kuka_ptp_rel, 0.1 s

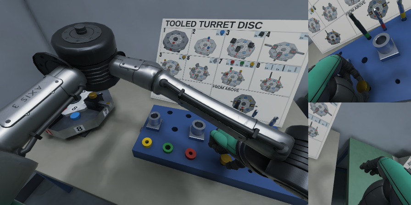R joints 116 87 -56 118 84 -112 48, 373 -401 306, 0 1 -100, 90 -43 0, 96, tips 15 -12 123, 21 106 124, 4 106 125, -13 107 122, -28 104 102. L joints 111 3 -99 114 68 -99 124, 369 -95 39, 0 0 -100, -97 -25 0, 11, tips 15 -28 124, 15 -64 126, 6 -44 69, -10 -40 61, -20 -39 55. Torso joints 220. Base. Head 17 32. Camera 153 26 385, 72 25 -65, 29 -96 -5

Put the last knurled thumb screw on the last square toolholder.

R: PTP_REL {A1 0.00, A2 -0.13, A3 0.00, A4 -0.03, A5 -0.05, A6 -0.06, A7 0.06}
L: PTP_REL {A1 1.00, A2 1.64, A3 1.67, A4 0.94, A5 1.26, A6 -0.90, A7 -1.17}
L: GRIP(0.0)
L: SET_middle({middle_x 0.0, middle_y 0.0, middle_z -0.9})
L: SET_little({little_x -0.4, little_y -0.1, little_z -1.0})
